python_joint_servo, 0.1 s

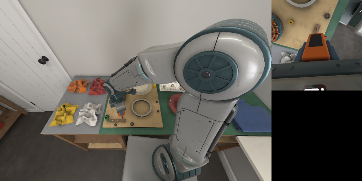R joints -19 10 35 128 -8 44 121, 283 282 179, 0 0 -100, -87 -49 0, 42. Torso joints 530. Base. Camera 0 158 717, 64 7 -77, 10 -99 0
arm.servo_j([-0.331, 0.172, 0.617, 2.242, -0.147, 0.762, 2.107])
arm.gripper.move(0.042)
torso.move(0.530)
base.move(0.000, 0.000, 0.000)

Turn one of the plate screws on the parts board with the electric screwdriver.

arm.servo_j([-0.329, 0.168, 0.618, 2.241, -0.142, 0.765, 2.102])
arm.gripper.move(0.032)
